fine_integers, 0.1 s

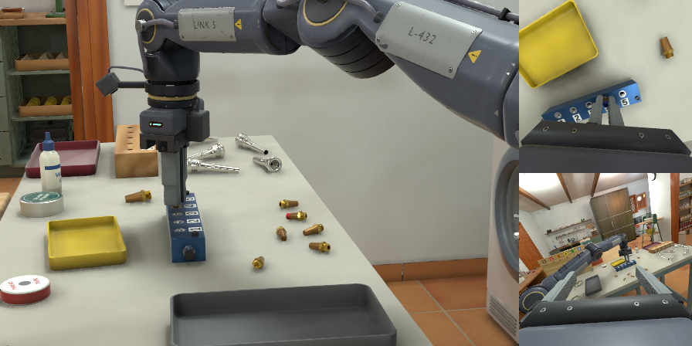R 338 -66 341, 31 95 -7, 92 -32 -22, 110. L 654 466 47, 3 1 -100, 87 -49 2, 9. Camera -445 599 353, 95 -21 -25, -22 -97 -2
33810,-6615,34084,-15656,-8924,-12420,11000,65427,46598,4724,27118,15779,530,950

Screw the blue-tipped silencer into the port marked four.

33792,-6604,34081,-15643,-8926,-12426,11000,65487,46536,4532,29012,12127,579,13
